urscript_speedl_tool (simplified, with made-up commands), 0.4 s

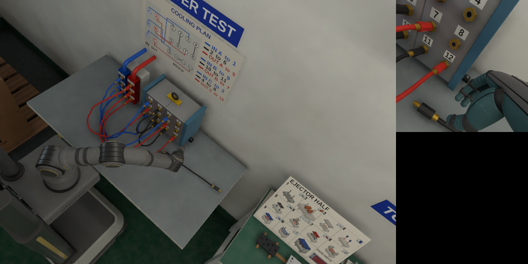R 140 1323 662, -18 96 21, 60 -6 80, 24, tips 12 21 105, 17 58 105, 3 58 105. Base. Camera 1392, 17 84 51, 98 -19 0

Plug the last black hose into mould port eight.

speedl(in_tool([-0.002, 0.001, 0.008, 0.00, 0.00, -0.02]), a=5)
rq_move(179)
set_thumb([0.000, 0.000, 0.000])
set_index([0.000, 0.000, 0.000])
set_middle([0.000, 0.000, 0.000])
set_base([0.000, 0.000, 0.000])
